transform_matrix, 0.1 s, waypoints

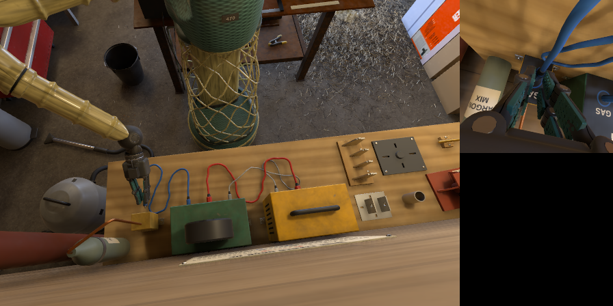R 666 -458 74, 82 -10 -56, 12 99 0, 14. Camera 890 -181 974, -33 9 -94, 25 97 0
matrix: -0.557 0.122 0.822 0.666 0.072 0.993 -0.098 -0.458 -0.828 0.005 -0.561 0.074; gripper: 0.014

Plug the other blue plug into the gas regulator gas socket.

matrix: -0.556 0.123 0.822 0.674 0.072 0.992 -0.099 -0.459 -0.828 0.004 -0.561 0.075; gripper: 0.000
